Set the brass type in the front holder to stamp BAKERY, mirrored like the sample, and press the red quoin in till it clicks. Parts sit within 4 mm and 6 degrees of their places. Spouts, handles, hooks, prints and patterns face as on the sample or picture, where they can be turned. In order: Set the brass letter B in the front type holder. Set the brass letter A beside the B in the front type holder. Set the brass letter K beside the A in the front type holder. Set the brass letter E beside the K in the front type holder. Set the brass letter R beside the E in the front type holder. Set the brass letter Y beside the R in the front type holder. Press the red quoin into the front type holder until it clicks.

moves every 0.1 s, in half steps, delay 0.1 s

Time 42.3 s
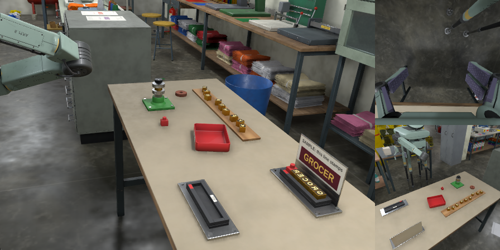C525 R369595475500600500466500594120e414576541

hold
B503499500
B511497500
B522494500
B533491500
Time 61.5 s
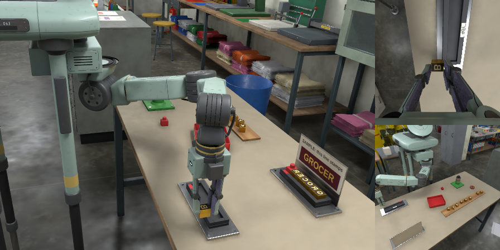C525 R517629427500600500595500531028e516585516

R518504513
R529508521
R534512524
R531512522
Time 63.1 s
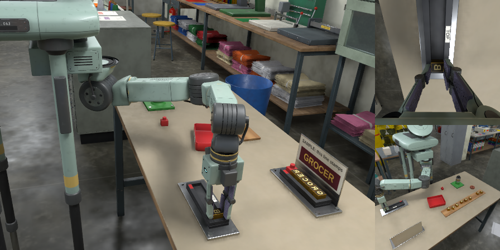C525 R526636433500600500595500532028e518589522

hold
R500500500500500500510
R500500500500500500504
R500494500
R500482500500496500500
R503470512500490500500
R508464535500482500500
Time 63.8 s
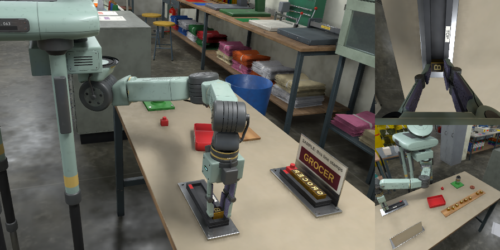C525 R526634433500600500594500534029e518588521

R516470564500478500500
R524482589500478500500
R525494603500478500500
R527500609501476502500
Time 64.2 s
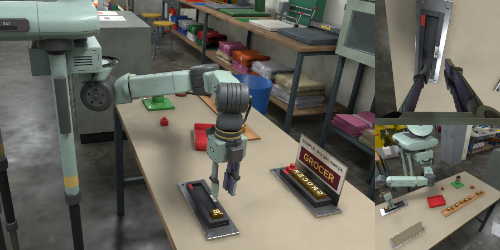C525 R530628448501600500588500548032e520585534

R528500611501476502500
R527500609501478502500e488488601
R525500609501478502500e477476602
R525500607502478499500
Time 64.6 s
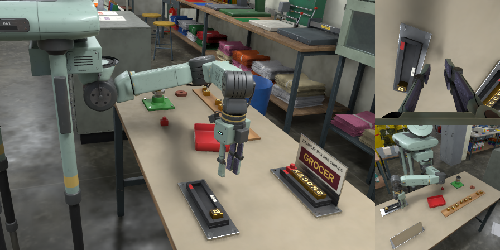C525 R537628475500600499576501565032e517583562

R527500607502478499500
R529500606501478502500
R527500607501478502500
R528500611502476499500
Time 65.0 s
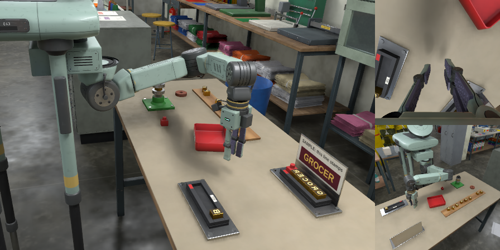C525 R542628495500600499566501575032e513583577

R527500607502478499500
R527500609501478502500
R527500609501478502500
R526500605502478499500
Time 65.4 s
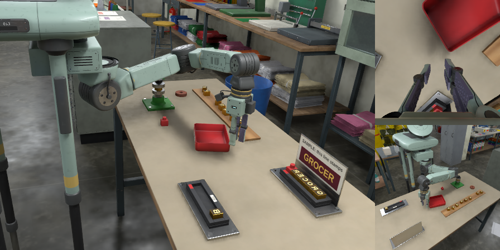C525 R547628519500600499552501585032e503585594

R527500607502476499500
R526500605500478500500
R527500607500478500500
R526500605502478499500
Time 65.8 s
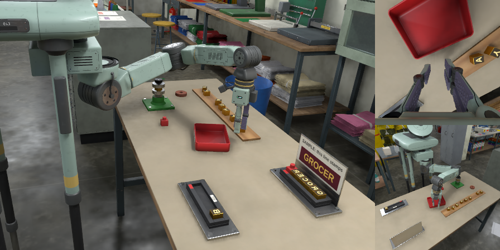C525 R554628546500600499535501594032e491587608

R523504595502478499500
R519506582502478499500
R515510560502478499500
R512516540500478500500
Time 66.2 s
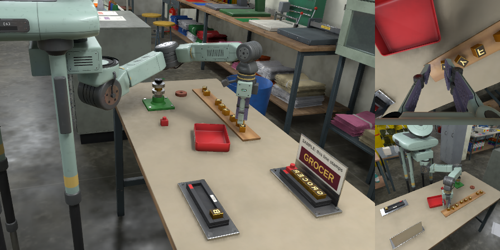C525 R558630564500600500518500598032e485587614

R507518523500482500500
R503516510
hold
R499502498
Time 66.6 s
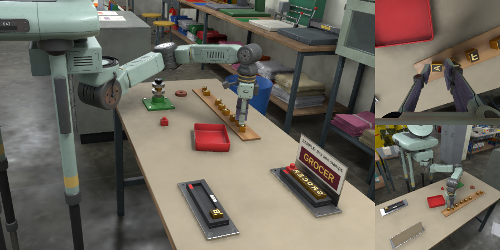C525 R559633567500600499510500599032e484589615

hold
hold
R500500500500498500500
hold
hold
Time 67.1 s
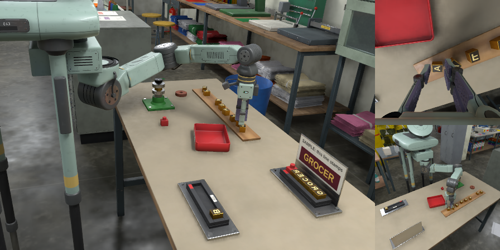C525 R559633567500600500510500599032e484589615

R500508500500498500500
R502516499500496500500
R502518499
R502516499
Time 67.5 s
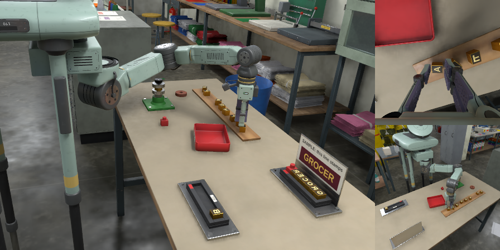C525 R559634567500600500508500600032e484590615

R502514499
R504510499
R503506497
hold
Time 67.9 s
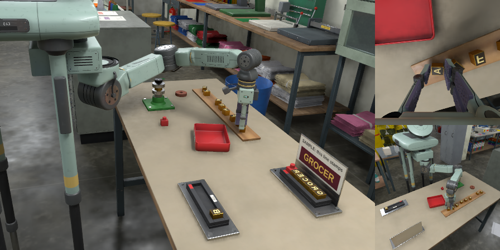C525 R560637566500600500508500600032e485591615

R500500500
hold
R500500500500500500487
hold
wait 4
